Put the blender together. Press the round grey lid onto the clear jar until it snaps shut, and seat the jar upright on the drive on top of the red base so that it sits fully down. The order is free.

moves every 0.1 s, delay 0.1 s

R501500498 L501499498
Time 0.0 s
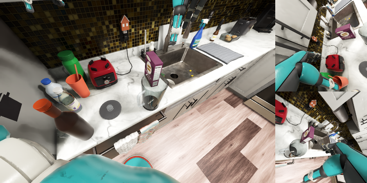C551 R516515297500600500530500595063t510492581i514569582m503570583r492570580l481569568e556498257 L449509320501600499470499405064t510508581i514431582m503430583r492430580l481431568e422510271

hold
Lr500507501l500501501
Li501500500m501500500r500528496l501516505
Li502500500r501542478l504536497
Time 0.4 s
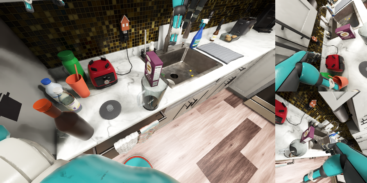C551 R516515297500600500530500595063t510492581i514569582m503570583r492570580l481569568e556498257 L449509320501600499470499405064t510508581i514431582m503430583r492431580l481431568e422510271

Lr502535465l505541479
Lm501500500r501517471l504527470
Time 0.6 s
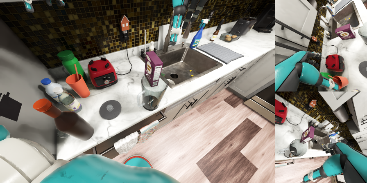C551 R516515297500600500530500595063t510492581i514569582m503570583r492570580l481569568e556498257 L449509320501600499470499405064t510508581i515431582m503430583r492457576l483447572e422510271

Lr500503485l501508475
Lr500500496l500500488
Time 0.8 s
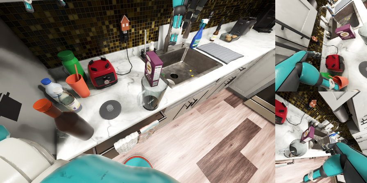C551 R516515297500600500530500595063t510492581i514569582m503570583r492570580l481569568e556498257 L449509320501600499470499405064t510508581i516431582m504430583r493474550l486474552e422510271

Lt500499500i500501500m500501500r500500496
R505499497 L503501498500499500500t500493502i500504501m500502500l500500498
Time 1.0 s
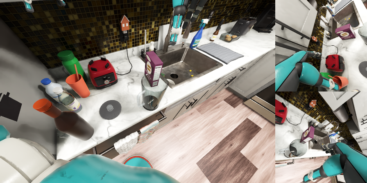C551 R516515297500600500530500595063t510492581i514569582m503570583r492570580l481569568e556498257 L449509320501600499470499405064t510508581i516431582m504430583r493474547l486474542e422510271

R513499494e510498492 L506504497499497500500t500481503i499510503m500509501l500500498
R526500490e521499485 L512508496497492501500t500491501i500505501m500504500
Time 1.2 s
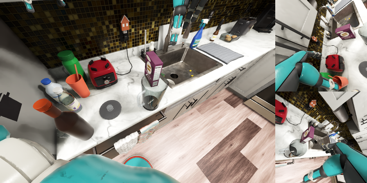C551 R517515297500600500530500595063t510492581i514569582m503570583r492570580l481569568e557498257 L449509320501600499470499405064t510506582i516432582m504431583r493474545l486474540e423510271

R540500486 L519512494494488502500t500484500i499508501m500508500r500500498l500500498
R549499484 L524515494493485502500t500509498i500496498m500498499r501500500l501500500
